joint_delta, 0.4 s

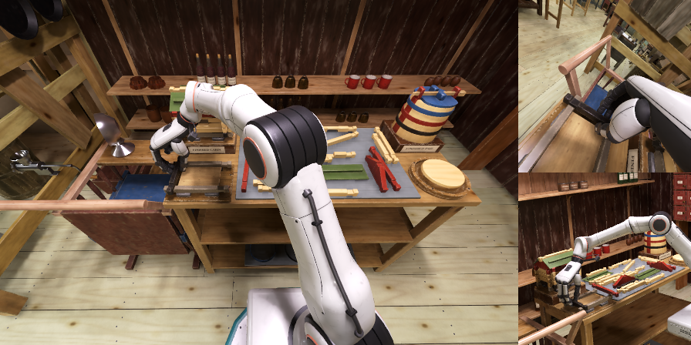R joints -31 34 77 22 68 -98, 567 457 59, -4 1 -100, -3 100 1, 19, tips 21 45 177, 34 86 178, 9 85 178, -14 60 80, -31 59 72. Torso joints 369. Base. Camera 21 157 634, 67 -1 -74, -1 -100 0

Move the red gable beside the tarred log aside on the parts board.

R500499500499502500508t500497499i500504500m500505500r500498508l501497506 B500500500
